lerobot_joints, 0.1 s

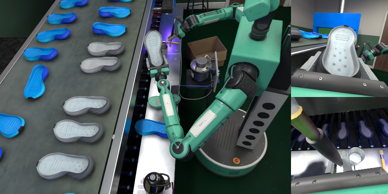R joints 34 65 -42 123 43 -51 33, 602 -285 902, 74 30 -61, 39 -92 2, 15. L joints 41 51 -55 122 -24 -2 -98, 568 74 1020, 54 -83 15, -83 -55 -6, 96. Torso joints 572. Base. Camera 151 981 1920, 32 -53 -78, -92 -38 -11
{"right_j1.pos": 34.1, "right_j2.pos": 64.8, "right_j3.pos": -41.8, "right_j4.pos": 123.4, "right_j5.pos": 43.3, "right_j6.pos": -50.6, "right_j7.pos": 32.7, "right_grip.pos": 13, "left_j1.pos": 40.8, "left_j2.pos": 51.5, "left_j3.pos": -55.0, "left_j4.pos": 122.1, "left_j5.pos": -23.8, "left_j6.pos": -2.0, "left_j7.pos": -97.7, "left_grip.pos": 88, "t1.pos": 572.0, "forward.pos": 0.0, "left.pos": 0.0, "turn_left.pos": 0.0}

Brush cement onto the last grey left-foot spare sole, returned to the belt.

{"right_j1.pos": 34.3, "right_j2.pos": 64.8, "right_j3.pos": -41.8, "right_j4.pos": 123.4, "right_j5.pos": 43.4, "right_j6.pos": -50.8, "right_j7.pos": 32.7, "right_grip.pos": 0, "left_j1.pos": 42.6, "left_j2.pos": 54.8, "left_j3.pos": -51.8, "left_j4.pos": 126.5, "left_j5.pos": -16.1, "left_j6.pos": -16.9, "left_j7.pos": -102.8, "left_grip.pos": 79, "t1.pos": 571.2, "forward.pos": 0.0, "left.pos": 0.0, "turn_left.pos": 0.0}
